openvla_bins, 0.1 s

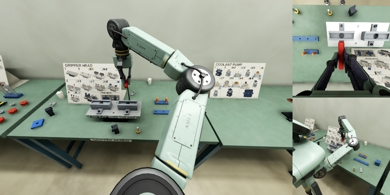R -112 -91 557, 0 76 65, -100 -2 2, 15. Base. Head 1 41. Camera 539, 0 -76 -65

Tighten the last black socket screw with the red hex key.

128 129 128 128 128 128 0 128 128 128 128 128
